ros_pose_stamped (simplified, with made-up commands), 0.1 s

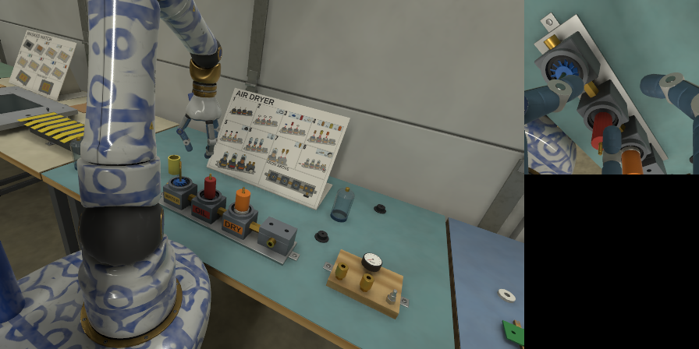R 437 158 164, -1 0 -100, 50 -87 0, 54, tips 0 -35 146, 31 18 147, -30 18 146. Base. Camera -152 -301 510, 80 36 -48, 47 -87 13
pose: {position: {x: 0.4367, y: 0.1583, z: 0.1638}, orientation: {x: 0.966, y: 0.258, z: -0.005, w: 0.000}}
gripper: {position: 0.0545}
thumb: {thumb_x: 0.0000, thumb_y: -0.0349, thumb_z: 0.1464}
index: {index_x: 0.0308, index_y: 0.0180, index_z: 0.1468}
middle: {middle_x: -0.0302, middle_y: 0.0179, middle_z: 0.1461}
base: {forward: 0.0000, left: 0.0000, turn_left: 0.000}

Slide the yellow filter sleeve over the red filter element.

pose: {position: {x: 0.4548, y: 0.2046, z: 0.1520}, orientation: {x: 0.966, y: 0.258, z: -0.001, w: -0.003}}
gripper: {position: 0.0546}
thumb: {thumb_x: 0.0000, thumb_y: -0.0350, thumb_z: 0.1464}
index: {index_x: 0.0309, index_y: 0.0181, index_z: 0.1467}
middle: {middle_x: -0.0303, middle_y: 0.0180, middle_z: 0.1461}
base: {forward: 0.0000, left: -0.0002, turn_left: 0.000}
